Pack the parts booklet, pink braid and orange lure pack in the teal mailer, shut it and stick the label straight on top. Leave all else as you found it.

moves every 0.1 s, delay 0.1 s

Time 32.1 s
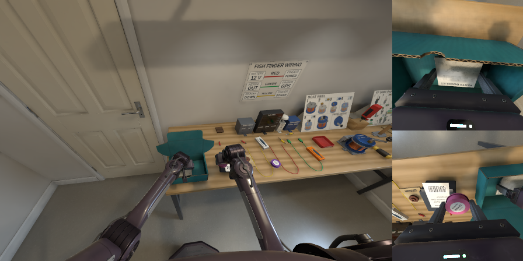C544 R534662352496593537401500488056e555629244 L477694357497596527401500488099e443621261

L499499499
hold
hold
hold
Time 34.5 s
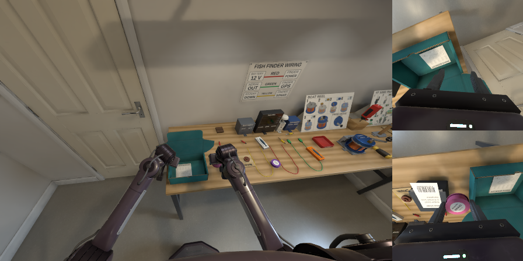C544 R524663353496593537401500488056e557628249 L458659349487591539408474528056e425624248

R448503502 L469488486499514510500
R448502502499499501500 L470488486499514511500
R448502502 L471488487499513511500
R448502502 L472488487499513510500
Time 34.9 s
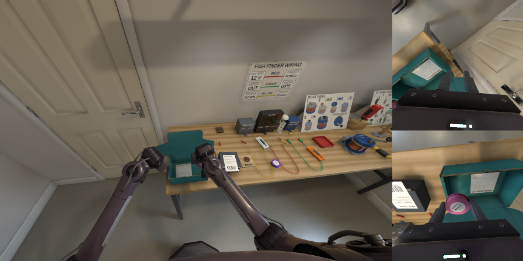C544 R501665354496594535401500488056e554626261 L445653343481589541421461548030e420624241

R452502502500500500500 L474489488499512509500
R463501501 L480491491499509507500
R475501500 L488494494499506505500
R488500500 L495497496
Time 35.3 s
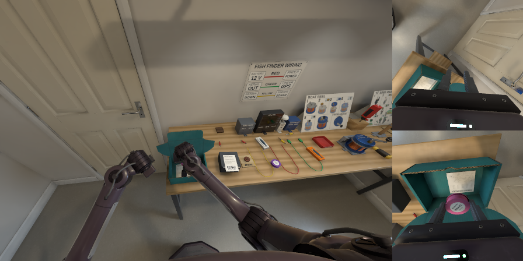C544 R481666355497594535401501488056e544622270 L434649338477587543437453561030e418624234

L500498498500501501500
hold
hold
hold
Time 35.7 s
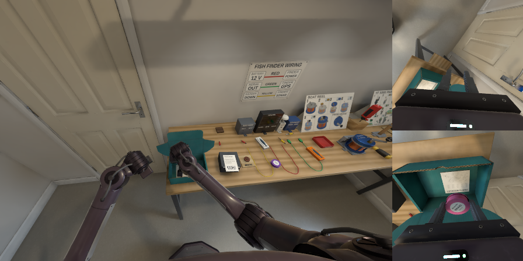C544 R477666356496594535401500488056e542621271 L432648337476587544440451564030e417624233

R501499499499500500500
hold
L502500500
hold
